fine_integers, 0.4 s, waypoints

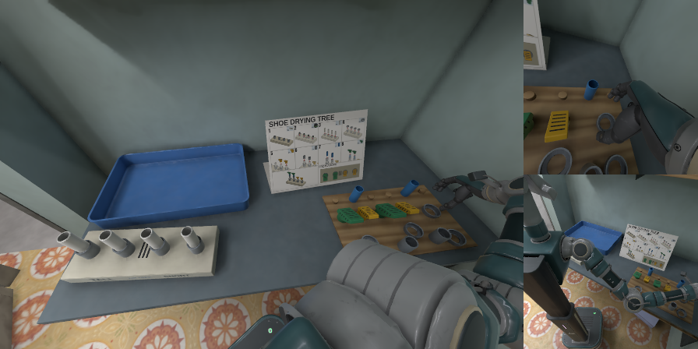R 39 -785 926, 20 11 -97, 50 -87 0, 74, tips 15 2 124, 24 91 126, 7 91 125, -10 40 66, -21 39 59. Base. Head -37 48. Camera 111 -54 1476, 53 -40 -75, -60 -80 0
3858,-78531,92633,-29616,-7853,-3404,7370,1481,241,12446,2414,9104,12569,660,9118,12504,-958,4006,6597,-2102,3942,5947,0,0,0,-6441,8399

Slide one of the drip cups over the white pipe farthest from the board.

2211,-80278,87927,-29717,-7714,-3336,7390,1486,249,12448,2431,9095,12491,657,9135,12505,-965,4003,6580,-2079,3945,5952,0,-2,1,-6438,8399
